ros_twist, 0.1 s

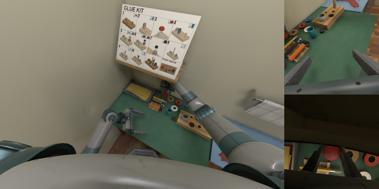R 695 -163 40, 10 -4 -99, -39 -92 0, 51. L 364 15 119, 15 -75 -65, -98 -19 0, 127. Base. Head 6 54. Camera 127 8 800, 58 6 -81, 10 -100 0

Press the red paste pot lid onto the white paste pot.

right_twist: {linear: {x: -0.078, y: -0.117, z: 0.008}, angular: {x: 0.00, y: 0.00, z: 0.00}}
right_gripper: {position: 0.043}
left_twist: {linear: {x: 0.000, y: 0.000, z: 0.000}, angular: {x: 0.00, y: 0.00, z: 0.00}}
left_gripper: {position: 0.127}
cmd_vel: {linear: {x: 0.000, y: 0.000}, angular: {z: 0.00}}
head: {pan: 0.00, tilt: 0.00}
